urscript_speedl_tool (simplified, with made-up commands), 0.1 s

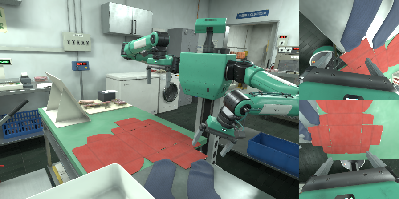R 46 152 884, 0 100 0, -75 0 66, 110. L 245 353 622, -29 94 20, -95 -31 7, 110. Base. Camera 427, 1 26 97, 100 -4 0

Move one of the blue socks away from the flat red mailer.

right: speedl(in_tool([0.000, 0.000, 0.000, 0.00, 0.00, 0.00]), a=5)
right: rq_move(0)
left: speedl(in_tool([0.019, 0.050, -0.025, 0.38, 0.15, -0.11]), a=5)
left: rq_move(0)
set_base([0.000, 0.000, 0.00])
